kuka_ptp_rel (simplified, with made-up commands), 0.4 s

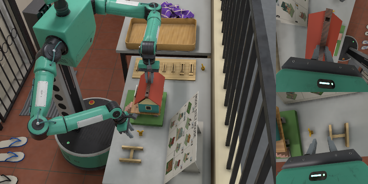R joints 45 68 -62 114 -121 66 31, 548 -357 101, 33 9 -94, 27 -96 0, 38. L joints 84 11 -83 90 -96 85 -1, 570 -88 247, 3 -19 -98, -98 -19 1, 18. Torso joints 660. Base. Camera 1069 -1310 1595, -29 61 -74, 94 34 -8

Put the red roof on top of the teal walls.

L: PTP_REL {A1 -0.34, A2 -0.05, A3 -0.26, A4 -0.03, A5 -0.33, A6 -0.33, A7 0.01}
L: GRIP(0.8)
